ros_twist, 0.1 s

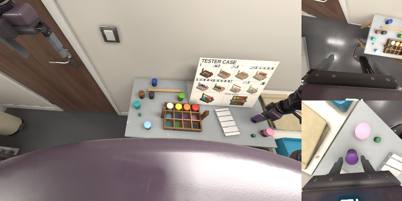R 360 -658 60, 0 0 -100, -61 79 0, 56. L 421 331 473, 0 0 -100, 0 -100 0, 110. Base. Head 0 62. Camera 119 -2 729, 47 0 -88, 0 -100 0

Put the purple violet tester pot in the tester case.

right_twist: {linear: {x: -0.002, y: 0.001, z: -0.031}, angular: {x: 0.00, y: 0.00, z: 0.00}}
right_gripper: {position: 0.056}
left_twist: {linear: {x: 0.000, y: 0.000, z: 0.000}, angular: {x: 0.00, y: 0.00, z: 0.00}}
left_gripper: {position: 0.110}
cmd_vel: {linear: {x: 0.000, y: 0.000}, angular: {z: 0.00}}
head: {pan: 0.00, tilt: 0.00}
